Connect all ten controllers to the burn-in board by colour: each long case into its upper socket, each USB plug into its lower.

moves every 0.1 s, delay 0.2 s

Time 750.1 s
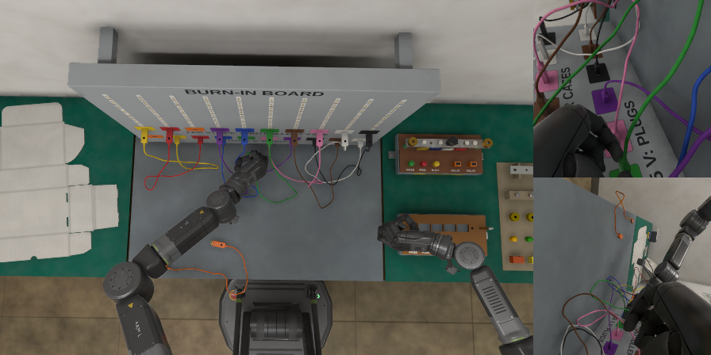C582 R592782253466559574409500458016t517525606i517569608m507544574r490540566l479539560e652729160 L493802304486558580402501482004t518467607i518441609m506455563r490457556l478458551e421749211

L494501509500510500500t501488494
Lt501491496i500511494
hold
Ll500500501
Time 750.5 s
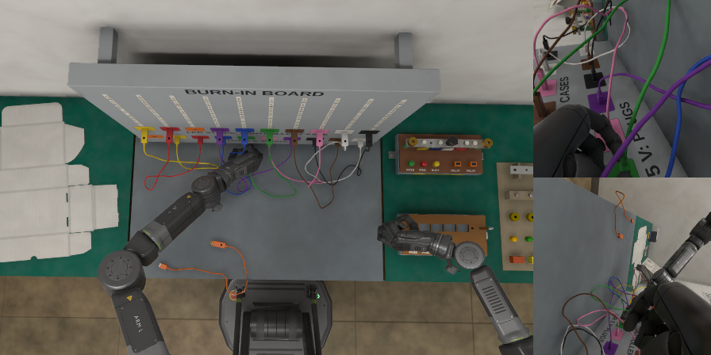C582 R592782253466559573409500458016t517525606i517569608m507544574r490540566l479539560e652729160 L490803309501558582400502500004t518467607i519441609m506455562r490457555l478458550e422737219

Lm500500501
hold
hold
hold
L499499498
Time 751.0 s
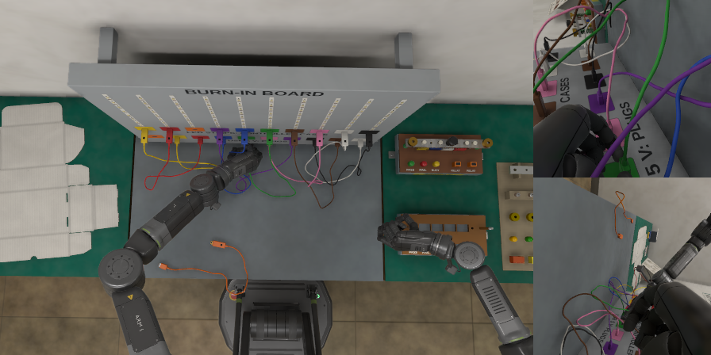C582 R592782253466559573409500458016t517525606i517569608m507544574r490540566l479539560e652729160 L490804309502558581400502501004t518467607i518441609m506455563r490457556l478458551e422736219

hold
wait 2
L499498502
L499498505500500499500
L500498507
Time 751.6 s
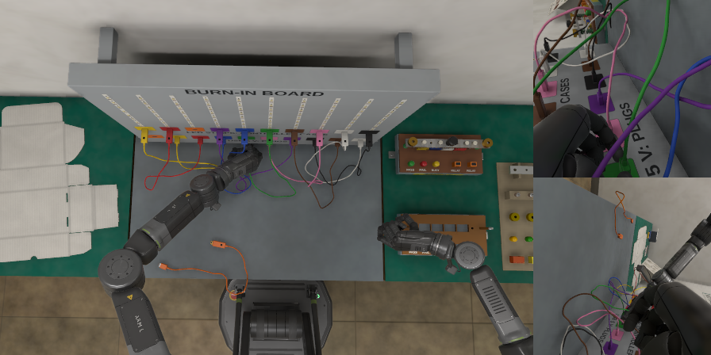C582 R592782253466559573409500458016t517525606i517569608m507544574r490540566l479539560e652729160 L490804309502558581400502501004t518467607i518441609m506455563r490457556l478458551e422736219

L500499506
L499498505t501490495
L498498504t501488493i502513492
L499498503t501486493i503515491
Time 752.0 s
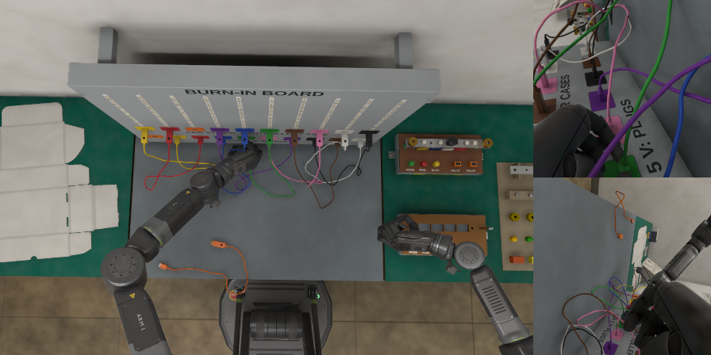C582 R592782253466559573409500458016t517525606i517569608m507544574r490540566l479539560e652729160 L490803311503558582400502501004t518467607i518441609m506455563r490457556l478458551e424735221

L500498502t502484491i504517489
L501498502t502482490i504518488
L501498501499499501500t502481489i504520487
L501499501
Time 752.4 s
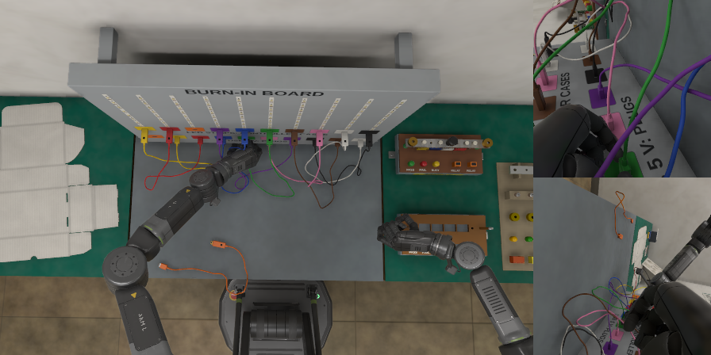C582 R592782253466559573409500458016t517525606i517569608m507544574r490540566l479539560e652729160 L490803312503557582400503501004t518467607i518441609m506455563r490457556l478458551e425735221

L501500502499500502500
L500500502499500503500
L499499502499500505500
L500499503498500508500
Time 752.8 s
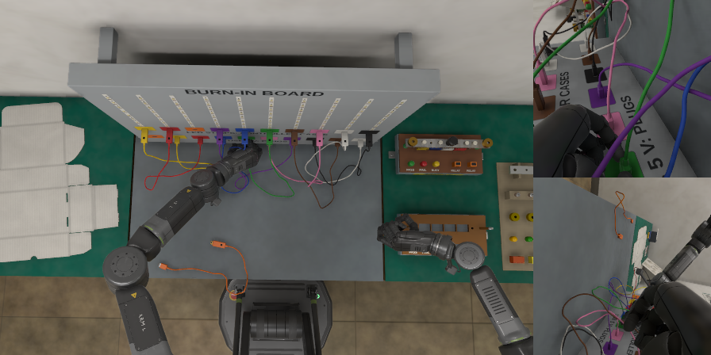C582 R592782253466559574409500458016t517525606i517569608m507544574r490540566l479539560e652729160 L490803313502557582400502501004t518467607i519441609m506455563r490457556l478458551e425735221

L500498504497501509500
L500498505497501502500
L499499505498500494500
L499499505498500495500
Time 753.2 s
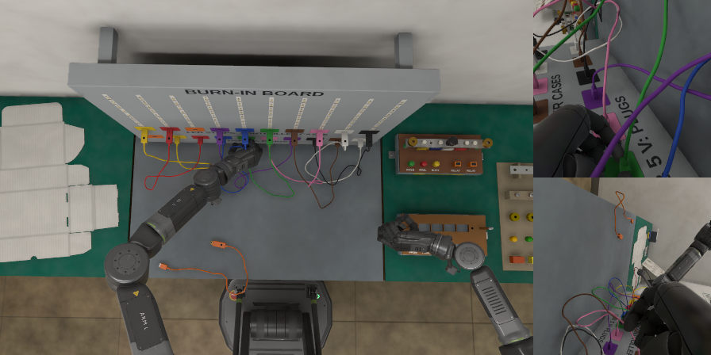C582 R592782253466559574409500458016t517525606i517569608m507544574r490540566l479539560e652729160 L490803313497558581400493502004t518467607i519441609m506455563r490457556l478458551e427731224

L499500506498500500500
hold
L499500506499499502500
hold
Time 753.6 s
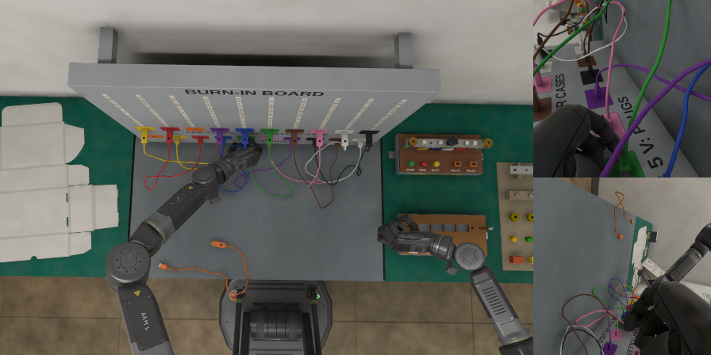C582 R592782253466559574409500458016t517525606i517569608m507544574r490540566l479539560e652729160 L490803313500559581400497503004t518467607i519441609m506455563r490457556l478458551e427730224

hold
hold
hold
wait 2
L500499503500499507500
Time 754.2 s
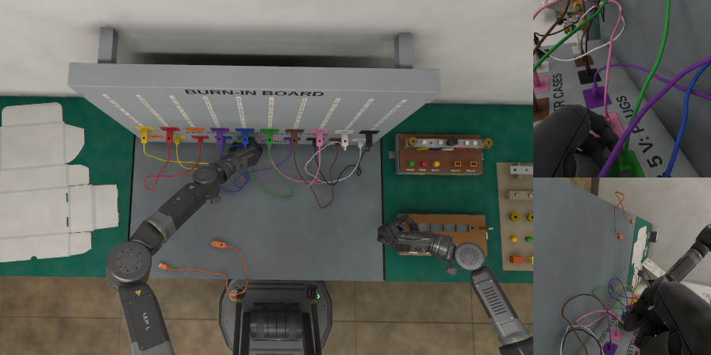C582 R592782253466559574409500458016t517525606i517569608m507544574r490540566l479539560e652729160 L490803313499559581400496502004t519467607i519441609m506455563r490457556l478458551e428730224

L500500502502499512500
L500500502502499505500
L499499502500499492500
L498499502499500484500
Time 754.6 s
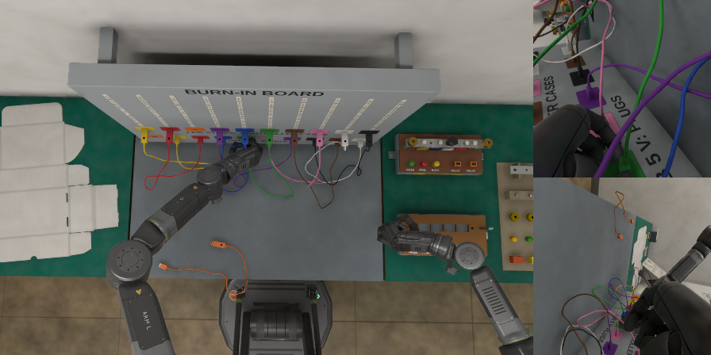C582 R592782253466559574409500458016t517525606i517569608m507544574r490540566l479539560e652729160 L490803313494557582401488501004t519467607i519442609m506455563r490457556l478458551e428730225

L498499502499500483500
L498499502500500486500
L498499502500500491500
L499499502500500501500
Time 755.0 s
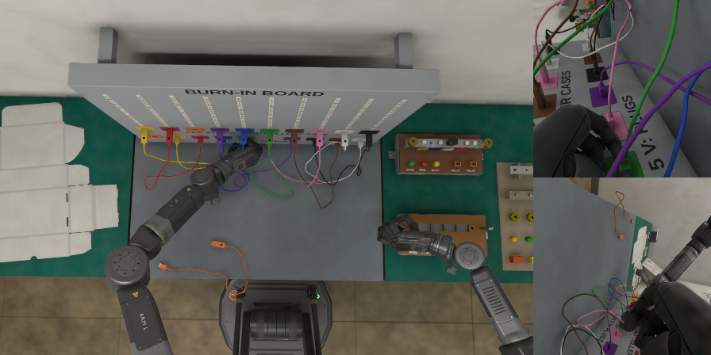C582 R592782253466559574409500458016t517525606i517569608m507544574r490540566l479539560e652729160 L490803313504558581400506501004t519467607i519442609m506455563r490457556l478458551e426735222

L500499503500500510500
L500499502500500512500
L499499502500500510500
hold
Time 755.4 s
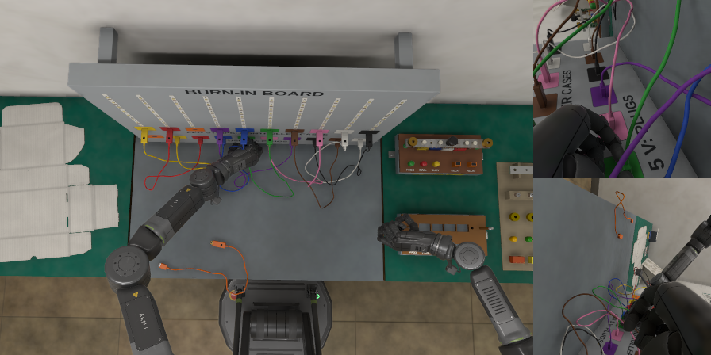C582 R592782253466559574409500458016t517525606i517569608m507544574r490540566l479539560e652729160 L490803313502558582400502501004t519467607i519442609m506455563r490457556l478458551e426736221

hold
hold
L501498503493501501500
L500497504488501501500
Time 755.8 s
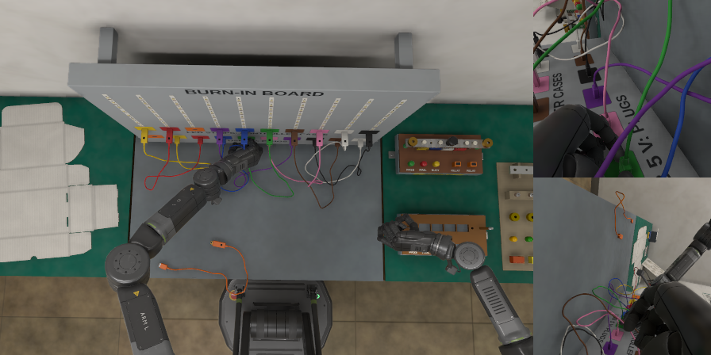C582 R592782253466559574409500458016t517525606i517569608m507544574r490540566l479539560e652729160 L490803313499558582400496501004t519467607i519442609m506455563r490457556l478458551e426733223

L499496504494501501500
L499499504504500500500
L499502504511500499500
L499502504511500500500
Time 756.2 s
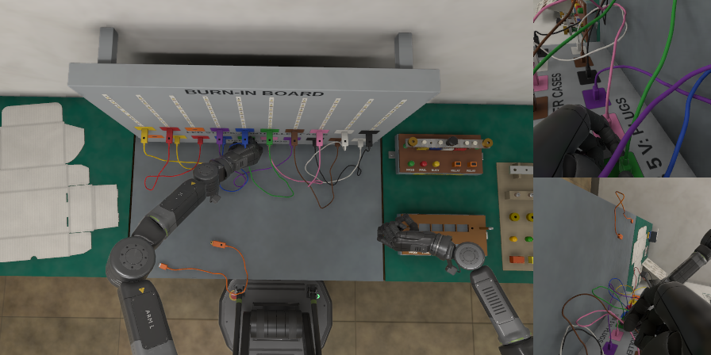C582 R592782253466559574409500458016t517525606i517569608m507544574r490540566l479539560e652729160 L490803313500563578400496503004t519467607i519442609m506455563r490457556l478458551e430725227

L499500505503500500500
L499498506494500501500
L499497506493499501500
hold
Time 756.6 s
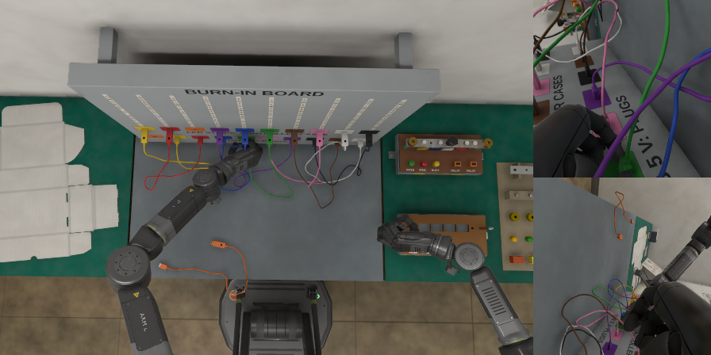C582 R592782253466559574409500458016t517525606i517569608m507544574r490540566l479539560e652729160 L490803313500556583400496503004t519467607i519442609m506455563r490457556l478458551e426735222

hold
L498499505499500500500
hold
hold
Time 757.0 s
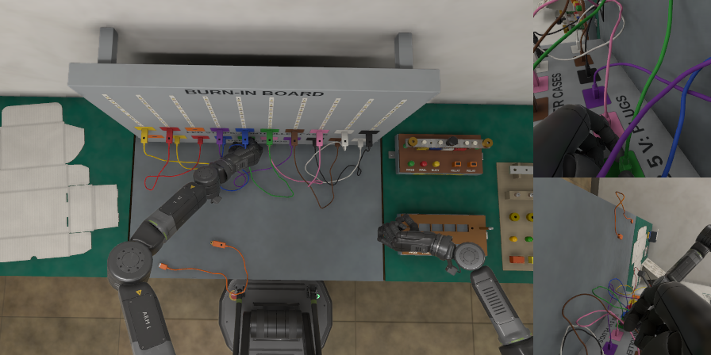C582 R592782253466559574409500458016t517525606i517569608m507544574r490540566l479539560e652729160 L490803314499559581400496502004t519468607i519442609m506455563r490457556l478458551e428730225

hold
L500499506494500500500
L499498508490500500500
L499498509496500500500
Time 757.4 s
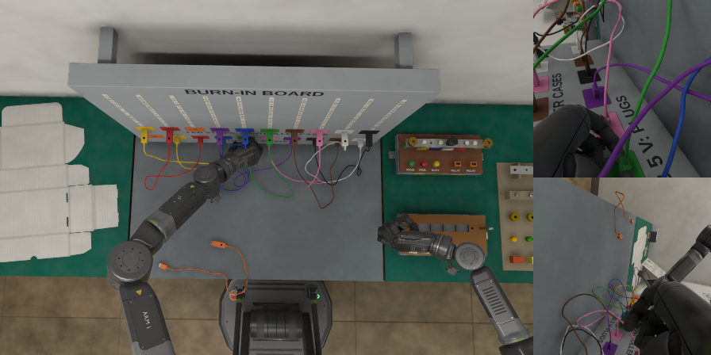C582 R592782253466559574409500458016t517525606i517569608m507544574r490540566l479539560e652729160 L490803314499560580400496502004t519468607i519442609m506455563r490457556l478458551e428730225

L499500510505499500500
L499502510510499500500
L499504509510500500500
L499503509502500500500
